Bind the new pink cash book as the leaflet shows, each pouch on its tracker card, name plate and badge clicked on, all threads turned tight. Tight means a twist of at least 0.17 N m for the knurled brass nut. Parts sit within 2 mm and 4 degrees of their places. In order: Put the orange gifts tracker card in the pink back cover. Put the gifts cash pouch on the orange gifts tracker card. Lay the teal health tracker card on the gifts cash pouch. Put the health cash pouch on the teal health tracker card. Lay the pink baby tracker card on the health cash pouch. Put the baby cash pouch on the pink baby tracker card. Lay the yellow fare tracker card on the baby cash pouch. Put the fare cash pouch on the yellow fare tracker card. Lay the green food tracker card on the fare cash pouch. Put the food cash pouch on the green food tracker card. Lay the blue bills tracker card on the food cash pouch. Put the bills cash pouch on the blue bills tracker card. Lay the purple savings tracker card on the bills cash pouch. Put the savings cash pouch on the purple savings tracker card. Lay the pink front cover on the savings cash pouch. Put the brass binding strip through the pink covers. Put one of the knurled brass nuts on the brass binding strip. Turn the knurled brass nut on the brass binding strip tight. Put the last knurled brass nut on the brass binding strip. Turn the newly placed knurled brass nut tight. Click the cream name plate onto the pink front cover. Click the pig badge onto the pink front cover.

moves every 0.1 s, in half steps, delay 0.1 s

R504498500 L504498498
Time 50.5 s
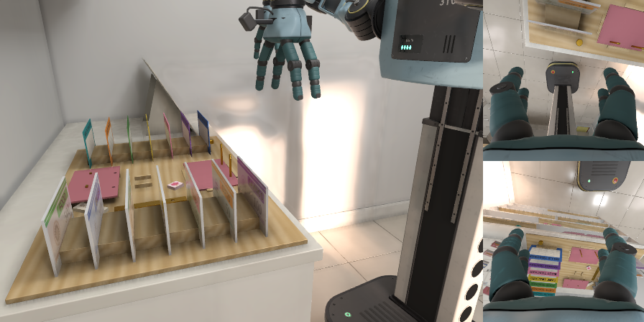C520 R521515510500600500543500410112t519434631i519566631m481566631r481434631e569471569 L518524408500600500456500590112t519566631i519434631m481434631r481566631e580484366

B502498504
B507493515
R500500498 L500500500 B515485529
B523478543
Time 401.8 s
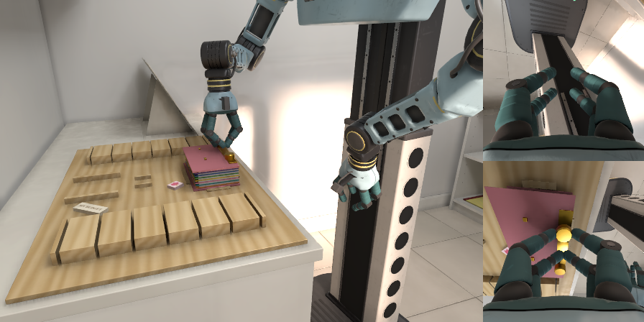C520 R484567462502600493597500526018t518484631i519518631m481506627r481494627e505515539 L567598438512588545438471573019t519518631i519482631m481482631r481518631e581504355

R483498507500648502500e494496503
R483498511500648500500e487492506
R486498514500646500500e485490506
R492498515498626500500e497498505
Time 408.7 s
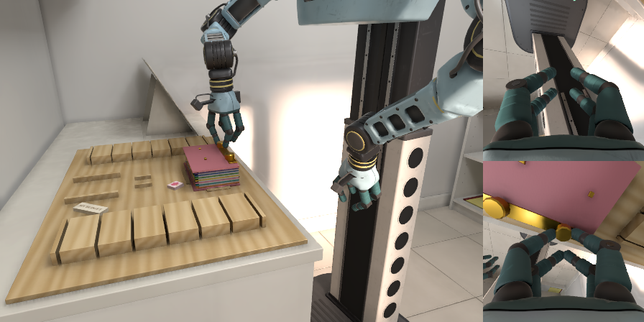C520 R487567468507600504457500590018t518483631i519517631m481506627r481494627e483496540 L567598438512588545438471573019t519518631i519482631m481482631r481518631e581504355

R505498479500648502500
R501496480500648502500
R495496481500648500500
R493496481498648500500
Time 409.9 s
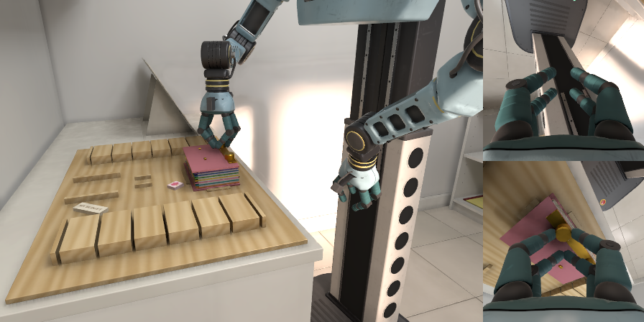C520 R482567462498600493590499457018t518483631i519517631m481506627r481494627e497509541 L567598438512588545438471573019t519518631i519482631m481482631r481518631e581504355

R490496514500626502500
R494498513500598500500
R497498509502562500500
hold
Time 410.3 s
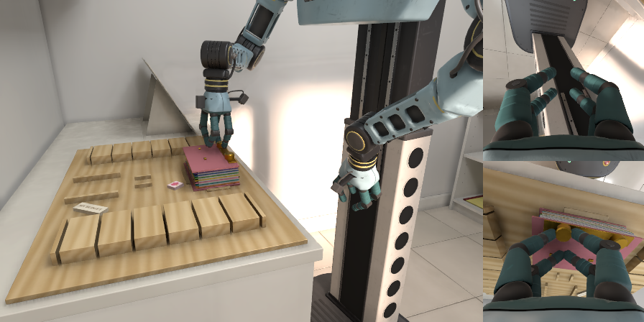C520 R479567464494600497539499408018t518483631i519517631m481506627r481494627e505515539 L567598438512588545438471573019t519518631i519482631m481482631r481518631e581504355

hold
hold
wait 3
R502494500
hold
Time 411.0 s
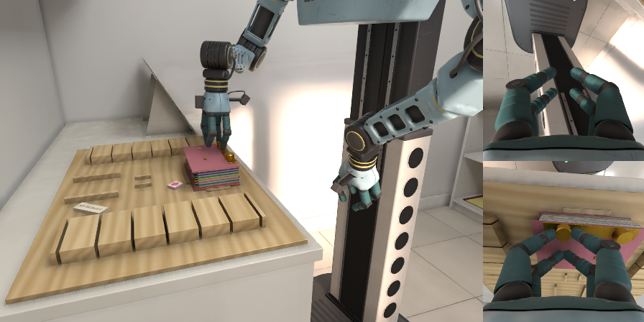C520 R479567464493600498535500406018t518483631i519517631m481506627r481494627e505515539 L567598438512588545438471573019t519518631i519482631m481482631r481518631e581504355

hold
R502494500
hold
hold
R502496502
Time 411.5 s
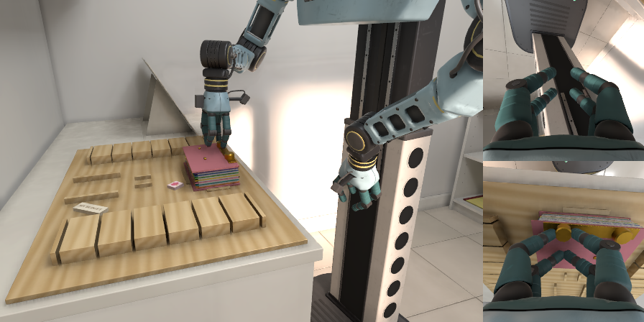C520 R479567464493600498535500406018t518483631i519517631m481506627r481494627e505515538 L567598438512588545438471573019t519518631i519482631m481482631r481518631e581504355

Rt500509496i500485494m500494497r500506497
R502496502500494500500t500503499i500495498m500498499r500502499
R502494500500486500500t500499500i500501500m500501500r500499500
R504494497500470500500t500497500i500503500m500503500r500497500
R505496493500448500500t500496500i500504500m500505500r500495500
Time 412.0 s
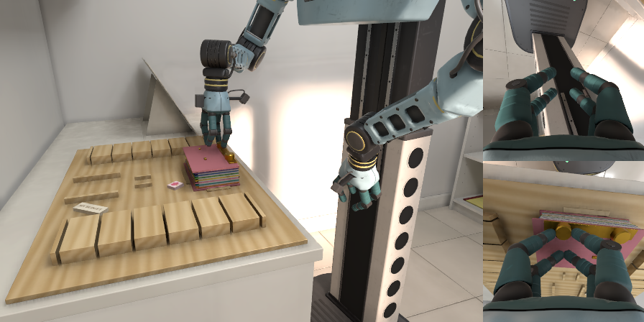C520 R479566464493600497539500408022t518481631i519519631m481507628r481493627e505515539 L567598438512588545438471573019t519518631i519482631m481482631r481518631e581504355

R509498491500414500500t500494500i500506500m500511502r500488502
R512500488500384500500t500496500i500503500m500512503r500487503
R518500489500364500500t501499500m500511503r500489503
R521500493500356500500m500507502r500493502
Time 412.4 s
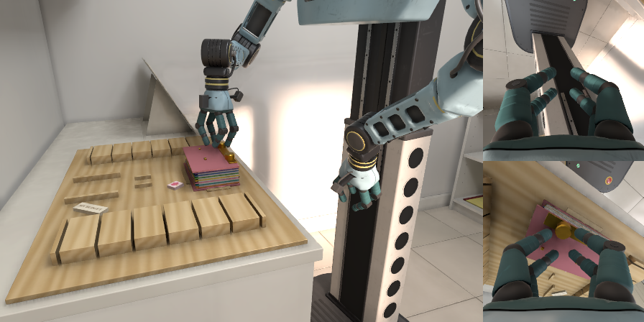C520 R481566462496600494585500447031t518476631i519524631m481519630r481481630e498511540 L567598438512588545438471573019t519518631i519482631m481482631r481518631e581504355

R524498496500354500500m500504501r500496501
R524498500500354500500
R523498504500354500500m500502500
R522498509500354500500
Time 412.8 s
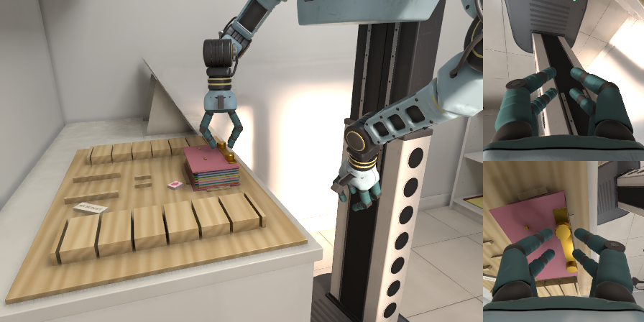C520 R485566461501600493596501528031t519477631i519524631m481523631r481478631e492505541 L567598438512588545438471573019t519518631i519482631m481482631r481518631e581504355

R518500513500352500500
R517500516500352500500
R513498520500352500500
R509498521500354500500r500499500
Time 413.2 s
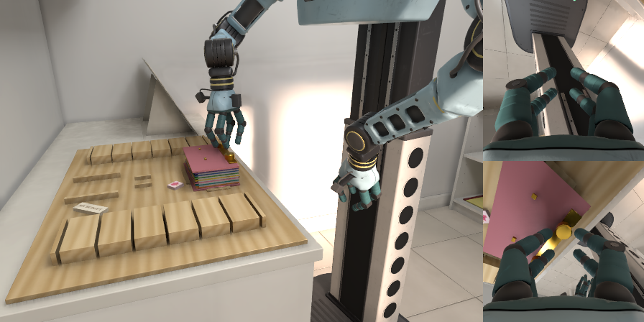C520 R488566464506600497542500591031t519477631i519524631m481524631r481477631e486500541 L567598438512588545438471573019t519518631i519482631m481482631r481518631e581504355

R503498522500354500500
R500500522500354500500
R495500521500352500500
R491498520500352500500
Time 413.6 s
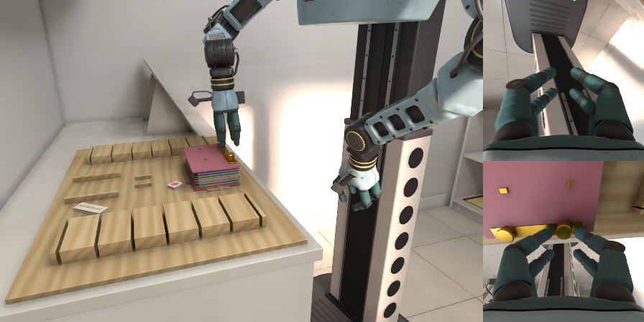C520 R488566467506600502470500595031t519477631i519524631m481524631r481477631e483497541 L567598438512588545438471573019t519518631i519482631m481482631r481518631e581504355

R486498516502352500500
R484498515502352500500
R481500509500352500500
R481500505500354500500
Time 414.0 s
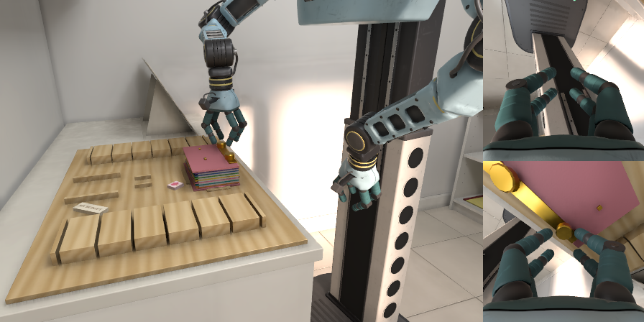C520 R485566470503600506408500540031t519477631i519524631m481524631r481477631e480493540 L567598438512588545438471573019t519518631i519482631m481482631r481518631e581504355

R480498501500354500500
R481498497500354502500
R482498491500352502500
R484500486500356500500
